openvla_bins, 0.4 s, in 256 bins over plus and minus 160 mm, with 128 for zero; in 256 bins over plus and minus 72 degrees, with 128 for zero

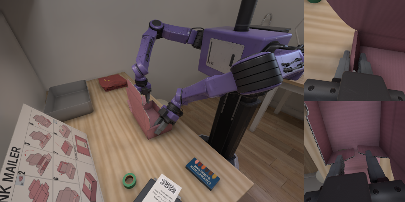R -52 9 834, 4 83 56, -87 31 -39, 48. L 22 144 688, -60 79 13, -44 -46 77, 22. Base. Camera 550, -5 -82 -57

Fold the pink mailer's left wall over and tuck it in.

128 128 128 128 128 128 131 128 130 127 127 128 128 51 128 128 128
